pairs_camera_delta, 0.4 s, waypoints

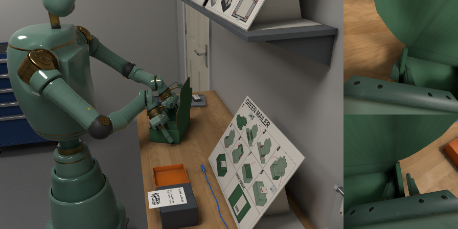R -1 107 1394, 54 84 4, -23 20 -95, 29. L 52 9 1579, 60 77 20, -26 43 -86, 9. Base. Camera 735, -5 -90 -44

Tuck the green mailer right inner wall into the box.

R: position x=+1 y=+8 z=+0 rotation rx=-0.9 ry=+0.9 rz=-0.8 grip=-1 | L: position x=+1 y=+0 z=+3 rotation rx=+0.3 ry=-0.6 rz=+0.0 grip=-9 | base forward=+0 left=+0 turn_left=+0.0
